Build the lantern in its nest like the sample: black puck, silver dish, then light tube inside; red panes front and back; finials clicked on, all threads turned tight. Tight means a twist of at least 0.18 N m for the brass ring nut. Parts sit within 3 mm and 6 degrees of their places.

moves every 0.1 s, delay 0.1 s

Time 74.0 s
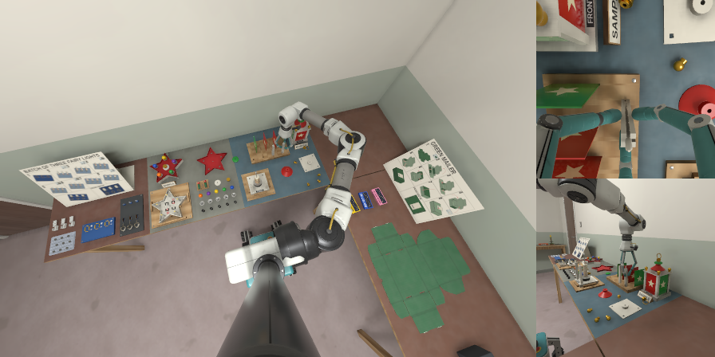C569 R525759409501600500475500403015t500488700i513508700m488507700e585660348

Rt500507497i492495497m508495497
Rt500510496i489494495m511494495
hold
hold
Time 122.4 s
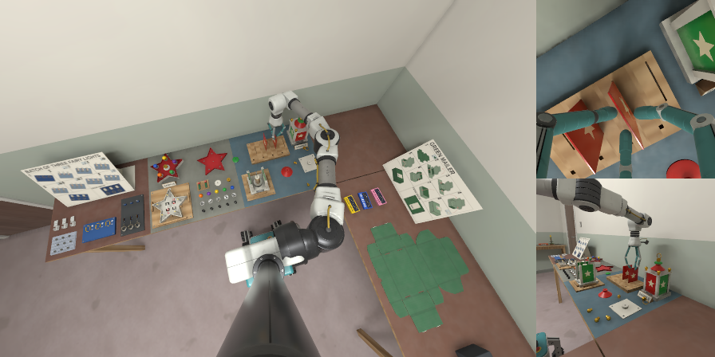C569 R512756427500600500572500430024t500482700i516509700m484509700e561665354

hold
hold
Rt500504500i497498500m503498500
Rt500506500i495497500m504497500
Rt500506500m504497500
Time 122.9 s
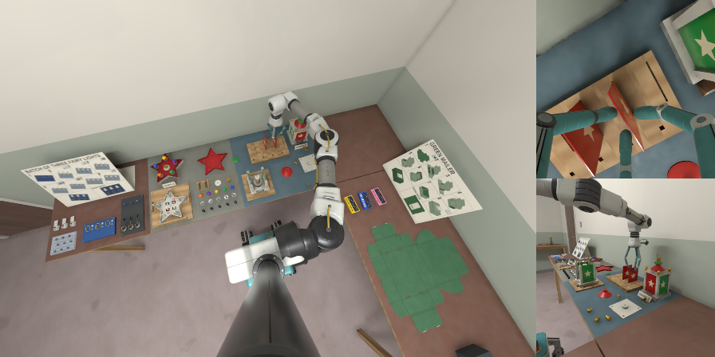C569 R512757427500600500572500430023t500482700i515509700m484509700e561665355

Rt500506500i495497500m505497500
Rt500506500i495497500m505498500
Rt500506500i495497500m505498500
Rt500506500i495497500m505497500
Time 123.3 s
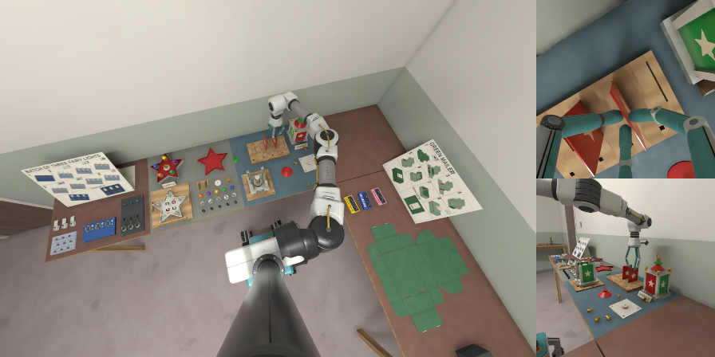C569 R512757427500600500572500430007t500491700i509505700m491505700e561665355

Rt500501500i499499500m505497500
Rt500500499i500499499m505497500
Rt500510496i489493495m508496496
Rt500517493i479488490m517491491
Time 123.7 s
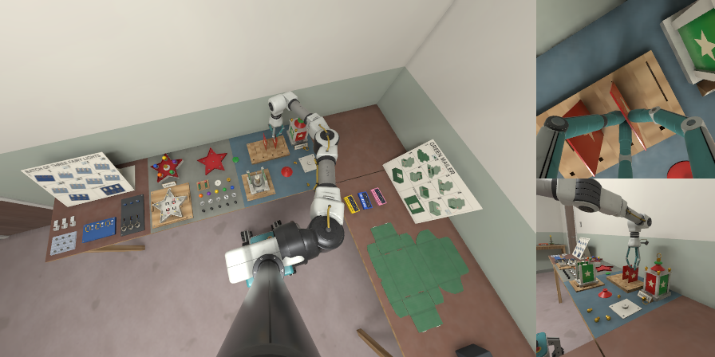C569 R512757427500600500572500430002t500493700i509505700m495503700e561665355

Rt500522491i473485487m523487487
Ri474484487
Rt500519492
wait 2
R499487498
R499474498500499500500
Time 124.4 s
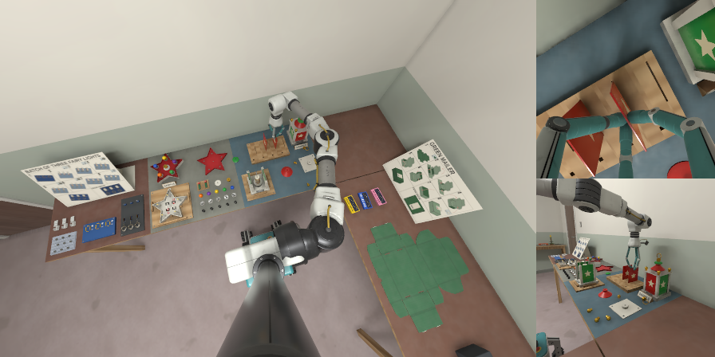C569 R512757427500600500572500430000t500496699i507504700m496503699e561665354

R499455496500498500500
R497443492500496500500
R494435485500491500500
R489435476500485500500
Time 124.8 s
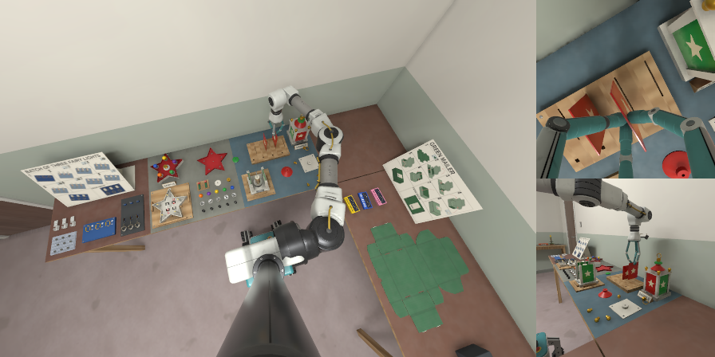C569 R511745426500600500573500432000t500496699i506505700m496503699e564659354

R484442463501477500500
R478451453501470500500
R475463445500464499500
R473473441500461499500
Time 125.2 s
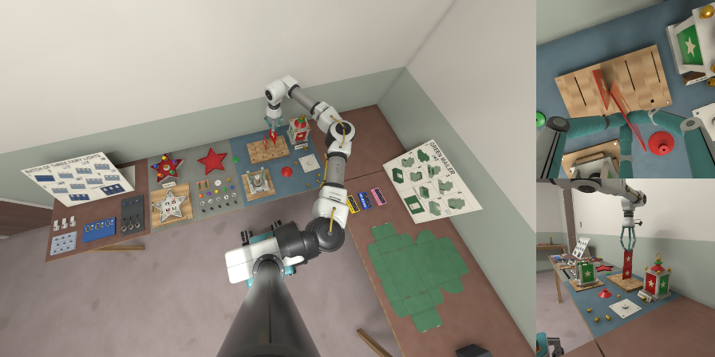C569 R506725416500600502587501451000t500496699i506505700m496503699e571649353

R472481439500460499500
R472484438500460500500
R472486438500460500500e504492498
R472486438500460499500
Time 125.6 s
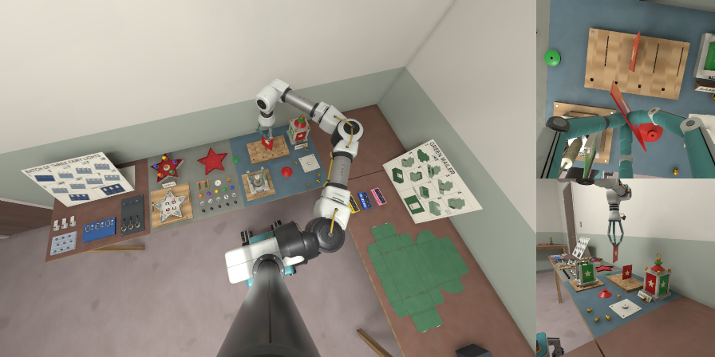C569 R497718397500600503600500495000t500496699i506504700m496503699e575646352

R471486438500460499500
R471486438500460499500
R473488440500461499500
R475491446500464499500
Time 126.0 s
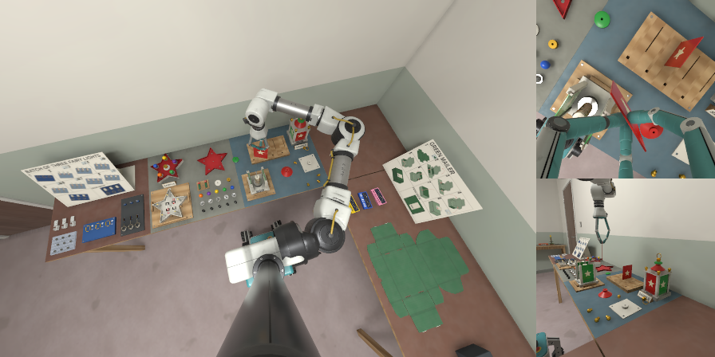C569 R488713376499600503591499541000t500496699i506504700m496503699e574642352

R481502459500473499500
R488511474500483500500
R495513487
hold
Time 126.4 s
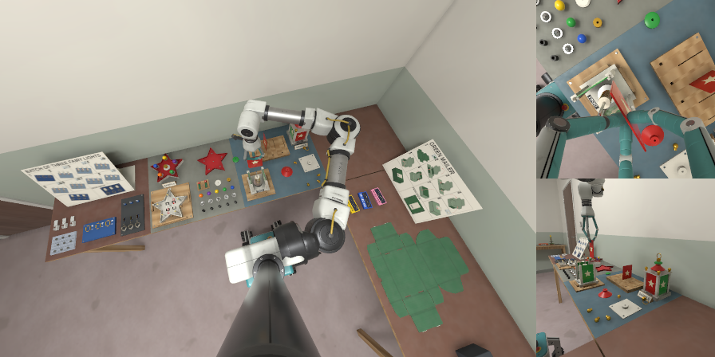C569 R481713362499600504572498570000t500496699i506504700m496503699e570642353

R499502498
hold
hold
hold
R499499498501499500500
